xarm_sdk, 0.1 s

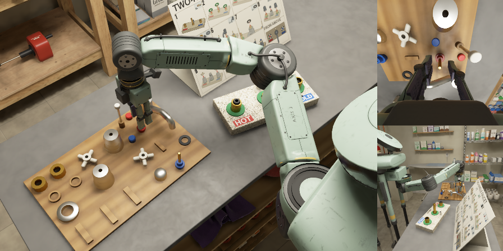R 736 23 75, 0 0 -100, 99 -13 0, 36. Base. Camera 172 435 943, 40 -44 -80, -75 -66 -1
arm.set_servo_cartesian([736.2, 23.0, 74.8, -179.8, 0.2, 82.5])
arm.set_gripper_position(257)
base.move(0.0, 0.0, 0.0)

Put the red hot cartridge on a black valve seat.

arm.set_servo_cartesian([736.2, 23.0, 49.8, -179.8, 0.1, 82.5])
base.move(-0.1, -0.1, 0.0)
